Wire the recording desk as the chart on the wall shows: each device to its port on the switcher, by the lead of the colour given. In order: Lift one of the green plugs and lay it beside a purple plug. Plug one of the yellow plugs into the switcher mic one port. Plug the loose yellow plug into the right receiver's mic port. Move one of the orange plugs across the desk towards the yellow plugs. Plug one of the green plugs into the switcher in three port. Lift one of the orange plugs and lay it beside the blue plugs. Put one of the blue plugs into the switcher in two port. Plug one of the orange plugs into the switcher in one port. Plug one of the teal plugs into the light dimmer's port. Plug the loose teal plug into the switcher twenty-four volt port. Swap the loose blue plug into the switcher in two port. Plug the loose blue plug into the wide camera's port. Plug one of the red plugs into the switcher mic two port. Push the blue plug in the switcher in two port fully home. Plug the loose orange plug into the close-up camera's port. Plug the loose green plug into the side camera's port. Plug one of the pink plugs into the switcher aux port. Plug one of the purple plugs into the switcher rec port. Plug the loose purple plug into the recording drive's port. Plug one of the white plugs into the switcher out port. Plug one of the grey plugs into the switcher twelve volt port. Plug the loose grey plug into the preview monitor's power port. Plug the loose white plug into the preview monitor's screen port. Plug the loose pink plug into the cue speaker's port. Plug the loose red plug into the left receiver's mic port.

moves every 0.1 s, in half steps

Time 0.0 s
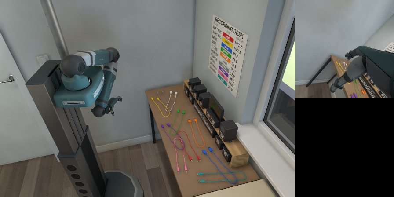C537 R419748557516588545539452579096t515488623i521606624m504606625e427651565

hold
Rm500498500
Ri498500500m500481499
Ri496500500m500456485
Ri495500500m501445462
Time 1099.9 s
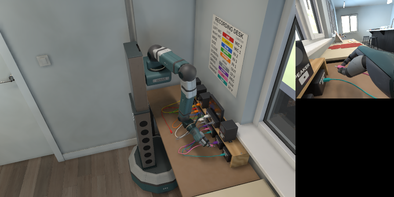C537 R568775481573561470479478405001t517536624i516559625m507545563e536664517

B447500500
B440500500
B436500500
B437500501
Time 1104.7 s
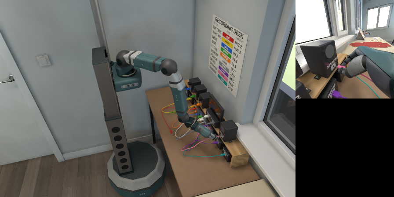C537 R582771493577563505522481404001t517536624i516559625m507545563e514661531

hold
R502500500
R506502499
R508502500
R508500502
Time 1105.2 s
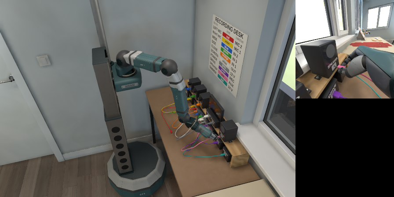C537 R583772493577563506522481404001t517536624i516559625m507545563e514662531

R508498502500498500500t500507498
R510498500t500508498i501491497
Rt501510497i502489496
Rt502512496i502487496
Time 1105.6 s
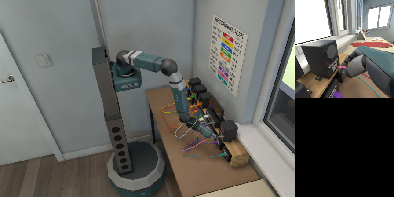C537 R584771493577563506523481404000t515536624i516558625m507545563e515662531

Rt503514495i502486495
Rt503516495i503485495
Rt503517494i503483493
hold
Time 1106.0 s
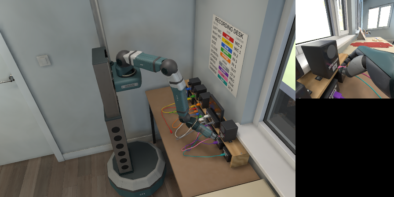C537 R584771493577563506523481404000t517539624i516556625m507545563e515662531

hold
hold
hold
hold
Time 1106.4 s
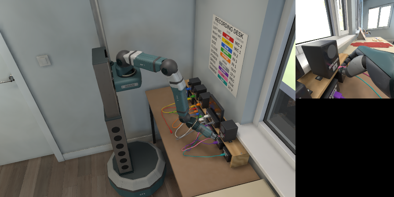C537 R584771493577563506523481404000t517538624i516556624m507545563e515662531

hold
hold
R500500500500500500500t502512496i502489496
R496500499t501510497i501491497
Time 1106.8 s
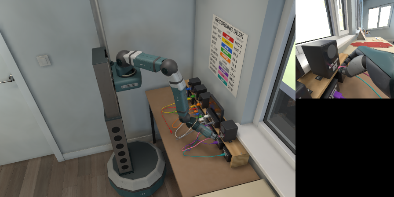C537 R584771493577563506523481404000t517538624i516556624m507545563e515662531

R494498499t501508498i501493498
R492498498t500504499i500497499
R494498499500500500500t500502499i500498499m500499502
Rm500499503
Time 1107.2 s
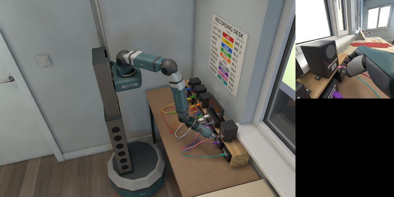C537 R583771493577563505522481404000t517537624i516558625m507544564e514661531

Ri500497499m500499504
hold
hold
hold
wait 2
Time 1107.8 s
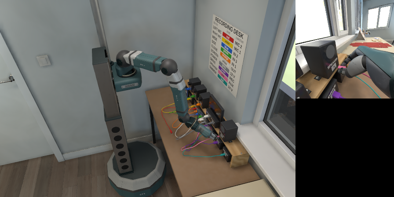C537 R583771493577563505522481404001t517535624i516559625m507544567e514661531

R502498500
R504498501
R506498499
R506500499
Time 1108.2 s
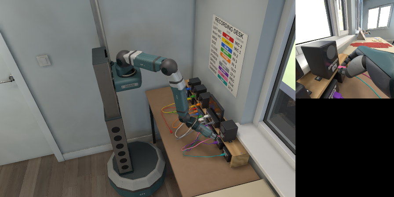C537 R584771493577563506522481404001t517535624i516559625m507544567e514661531

R506500501
R505500503
hold
R502500500500500500500
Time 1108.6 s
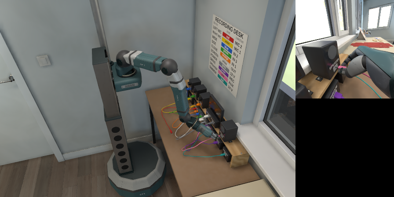C537 R585771493577563506523481404001t517535624i516559625m507544567e515661531

hold
R502500500
hold
Rm500500501
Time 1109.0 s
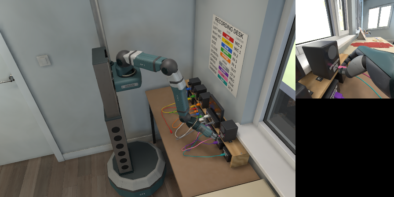C537 R585771493577563506523481404001t516536624i516559625m507544567e515661531

Rt501506499i501495499
Rt501507498i501494498m500500499
Ri501493498m500501498
Rt501508498i501492498m500500497
Rt501510497i502489497m500500497
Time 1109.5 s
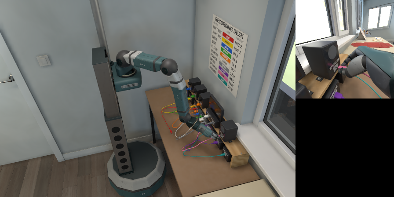C537 R585771493577563506523481404000t516536624i516559625m507544566e515661531

R504500501t501512496i502488496m500501498
R505500503t501513496i502488496
R507502504500498500500m500501499
R507502504
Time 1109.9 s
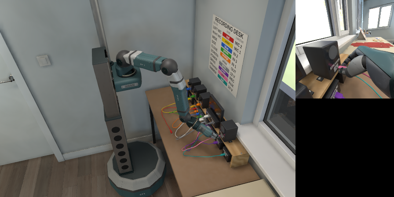C537 R585771494577563506523481405000t516537624i516558625m507545563e515661532

R509502504
R511500505
hold
R506500501
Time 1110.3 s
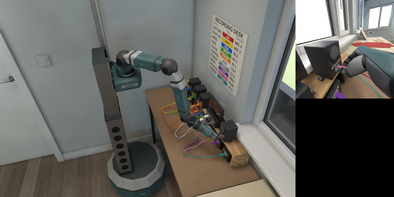C537 R586771494577563507524481405000t516537624i516558625m507545563e515661532

hold
hold
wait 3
Rt503519493i503481492
R505502503500500498500t504524490i505476489
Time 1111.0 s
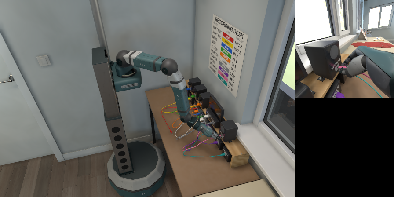C537 R586771494577563507524481405000t516537624i516558625m507545563e515661532

R509504506510504492500
R513504507520508486500t504525489i505475488
R517502506525510483500i505475489
R521502507527510482500
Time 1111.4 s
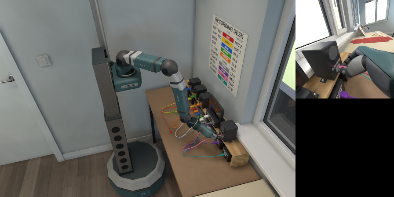C537 R587771495582556509517491402000t516538624i516558625m507545563e515663532

R523502508527510482500
R523504508525510483500t503524490i505474488
R519502507515506489500
R517502506503500497500
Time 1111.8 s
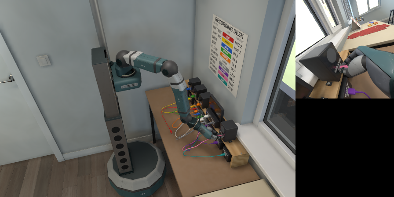C537 R588771495589545511510506401000t513540623i515560626m507545563e516665533

R513500505488494505500
R508498502478488513500
R504498499473486518500
R502498499471486518500
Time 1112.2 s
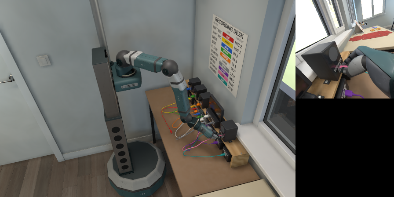C537 R588771495584554510516495401000t514540623i515561626m507545563e516663533

R504498499473486516500
R504498501478488515500
R504498499
R504500499495498503500t502523489i505473488
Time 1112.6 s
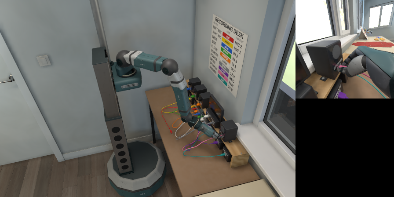C537 R588771495577563508524482405000t515539624i516560626m507545563e516662533

hold
hold
hold
R504500501t500512496i502487496
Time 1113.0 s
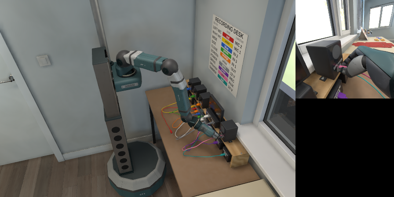C537 R588771495577563507524482405000t515538624i516560626m507545563e516662533

Rt500501500i500501500
Rt500498500i500502500
Rt500496500i499504500
R502500500
Ri500502500
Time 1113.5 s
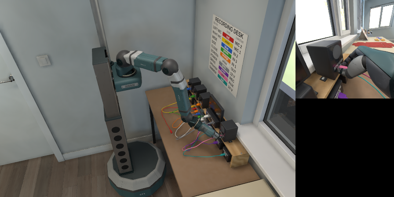C537 R588771495577563508524482405006t515534624i515564626m507545563e516662533

Rt500498500m500500502
Rt500497500i500499499m500498506
R497494497m500499504
R489482493m499499507
R484476480500504500500
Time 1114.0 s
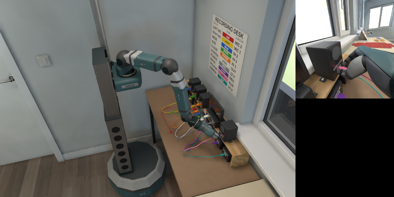C537 R587769494577563507524481405007t515532624i515563625m507544568e515660532

R485478459500508500500m499500505
R489486458m500500502
R496492474500504500500t500502500m500500502
R498496489t499508499
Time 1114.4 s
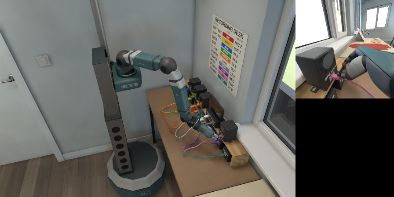C537 R585766488577563504520481404012t515527625i515563625m506543573e513658530

Rt500502500
hold
hold
hold
hold
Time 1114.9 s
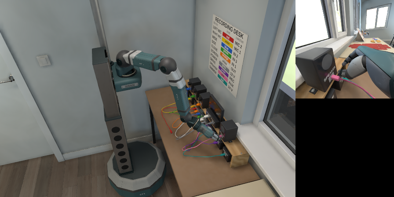C537 R585766487577563504520482404007t515531624i515563625m506543574e513658530

R481488495500502500500t500497500i500502500
R459474490500506502500
R436462491497504505500
R424464498491502512500
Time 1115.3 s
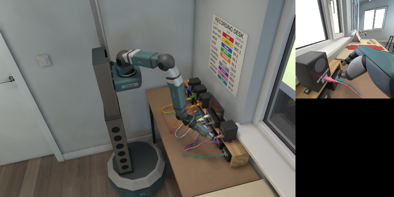C537 R575760486576565500518480404011t515528624i515565625m506544574e510651528

R429474512487496520500
R441486523485490527500
R450496529485486529500
R453500532484484531500
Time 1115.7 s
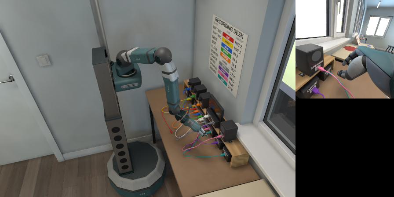C537 R562758490562578497529474408011t515528624i515565625m506544574e506641527

R455502532484482531500
R455502532485482529500
R457504533485482527500
R461506532486482525500
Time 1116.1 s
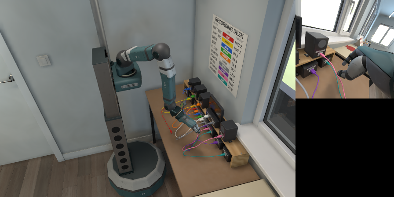C537 R552759497545589494546472416011t515528624i515565625m506544574e505635528

R463508532486480525500
R465510535484480523500
R465514535484478523500
R467518535484478523500
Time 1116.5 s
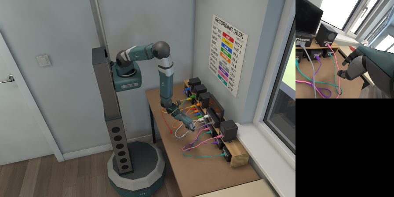C537 R543762504530595489563472427011t515528624i515565625m506544574e505633529

R468518538483478521500
R470520540483478519500
R472524541481476518500
R472526539482476516500
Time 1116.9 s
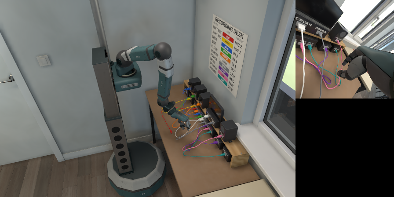C537 R536767511520596480578473443011t515528624i515565625m506544574e507635530

R474528539482476516500
R476530541480476514500
R476532541480476514500
R476532541480474514500
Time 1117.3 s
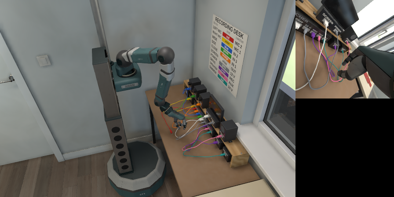C537 R531773519514594469589475462011t515528624i515565625m506544574e511642532

R478530542480474514500
R478530542481474512500
R476532540479474511500
R476532540479474511500
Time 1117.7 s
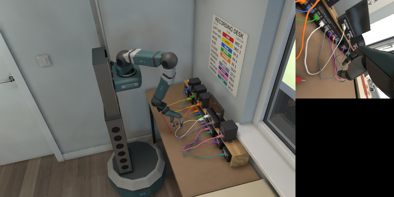C537 R526779527512590458596479484011t515528624i515565625m506544574e515652534

R476530540481474512500
R476530541481474512500
R476532540479474509500
R476532540479474509500
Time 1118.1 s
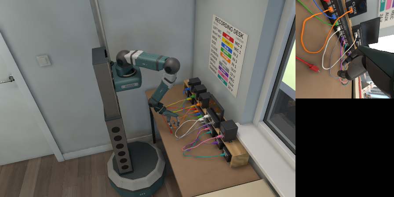C537 R521786535515583447599486505011t515528624i515565625m506544574e519663538

R475530537479474509500
R475530537479474509500
R477530538479474509500
R479528534482476508500
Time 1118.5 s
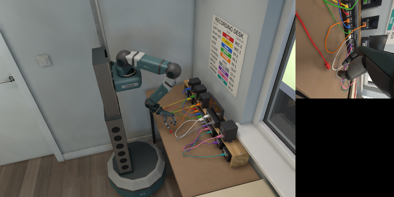C537 R516792543520576438597495525011t515528624i515565625m506544574e522675544

R483522529484480506500
R487516521488484505500
R493508513
hold
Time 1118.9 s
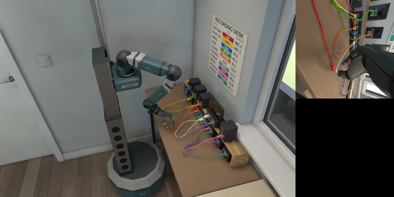C537 R513794546524572435594500534011t515528624i515565625m506544574e522681548

R500500500500500500500
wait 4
R504516493500502500500t500504500i500499500
R509532488500504500500t501508499i501495499m500500498
R507536487t500503500i500499500m500500501
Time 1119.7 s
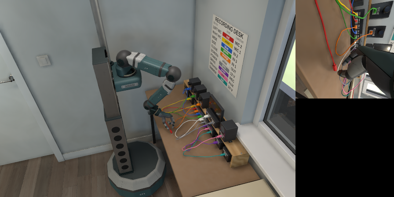C537 R514798545523572434594500533007t515531624i516563625m506544574e522684547

R504530493500502500500t500498500m500500501
R503524497
R502518500
R500510500
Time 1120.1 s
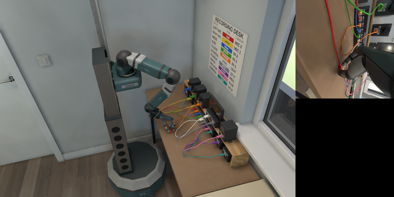C537 R515803544522572434595500532009t515530624i516563625m506543574e520688547

hold
hold
Rt500504500i500497500
hold
Rt500505500i500496500
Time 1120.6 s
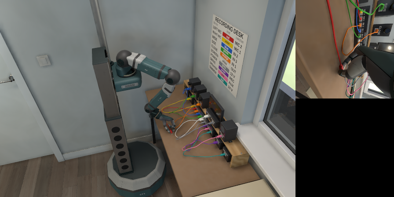C537 R515803544522572434595500532006t515532624i515562625m506543574e520688547

Rt500504500i500496500
Rt500504500i500495500
Rt500504500i500495500
R500502500t501502499i501496499
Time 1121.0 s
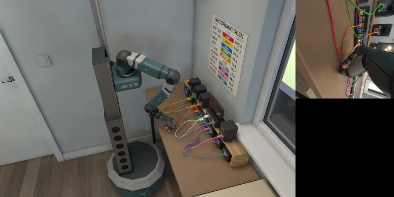C537 R515803544523572434595500532001t515535625i515560626m506544574e520688547

Rt501509497i502490496m500500498
Rt502515494i503484493m500500497
Rt502517494i503482493m500500497
Rt502517494m500500497
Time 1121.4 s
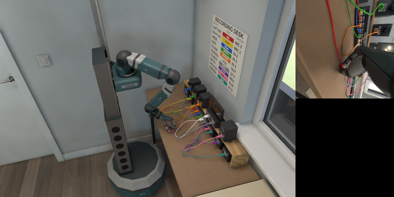C537 R515803544523572434595500532000t515537624i516558625m506544571e520688547

Rm500500497
Rm500500497
Rm500500497
hold
Rm500500497
hold
R500498500m500500497
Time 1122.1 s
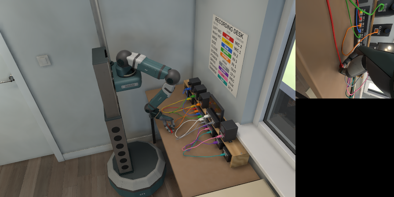C537 R515803544523572434595500532000t515537624i516558625m506544566e520688547

R500480502
R500456508500496500500t501514495i502486495m500501497
R504438528500490500500t501508497i502491497
R505434548500482502500i502492497
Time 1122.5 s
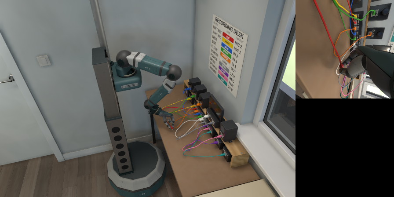C537 R515794548526572436593500537000t515536624i516558625m507545563e523682549

R504446563497474505500t501510497i502490497
R500464568496470507500t501512496i501488496
R498480569496468509500t502514495i502486495
R500488570494466509500t502511496i502488495
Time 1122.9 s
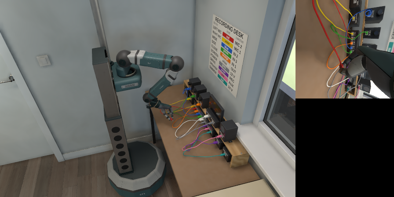C537 R516787562535572440582507556000t515537624i516558625m507545563e528674563

R498492569494466509500t501507498i501493498
R498492567494466509500
R498492567494466509500
R498492567494466507500
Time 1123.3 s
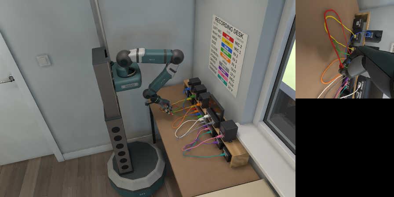C537 R516785576545572447565515575001t515536624i516559625m507545563e530671581

R498492567494468507500
R499492566494468509500
R499494564492468506500
R501494564492468506500t501508498i501491497
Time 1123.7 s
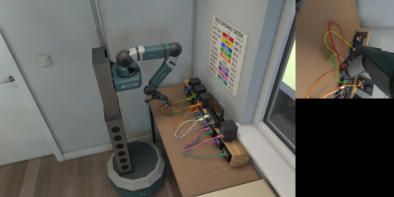C537 R516783590553571455545522587001t515536624i516559625m507545563e528665597

R501496566492468506500t501507498i501492497
R501498566493468504500t501508497i501491497
R503498564491468504500t501508498i501493498
R505500565491468504500
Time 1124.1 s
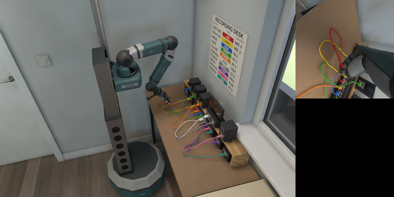C537 R517783602560571462526528593001t515536624i516559625m507545563e524659612

R505502565491468504500i501492497
R505506567489468504500t501507498
R506506567489468502500
R508508568489470502500t501508497
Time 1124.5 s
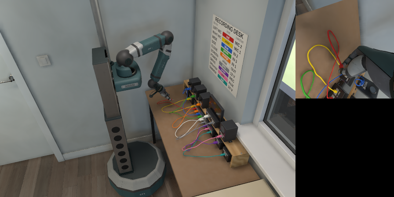C537 R519784617567569472501537593001t515536624i516558625m507545563e517654624

R511510575487468501500i501493498
R511514581485466501500i501492498
R515516584485466501500t502511497i502490497
R519516585486468499500t502512496i502488496
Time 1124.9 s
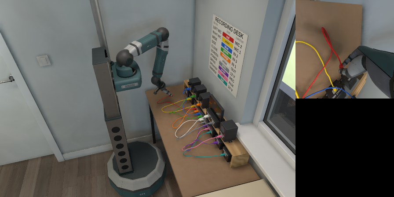C537 R522787634573566482478546586000t515536624i516558625m507545563e510651633

R527516576488474499500t502514495i502486495
R536518566490482500500t502515495i502485494
R543518551t502517494i503483493
R547518536498498500500
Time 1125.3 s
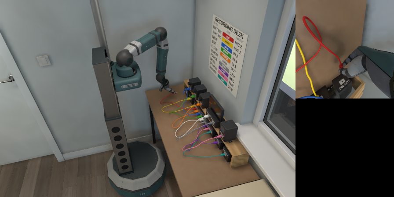C537 R531791647575565487470552580000t515537624i516558625m507545563e507651637

R550516524498502500500
R551516518500504500500t502514495i502486495
R550516516500506500500t502509497i502492497
R548514516500506500500t501507498i501493498
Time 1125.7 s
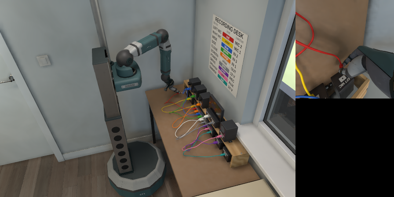C537 R542794651574565484472552581000t515537624i516559625m507545563e509655635

R538506511
R529502507500504500500t501507498
R516500504
hold
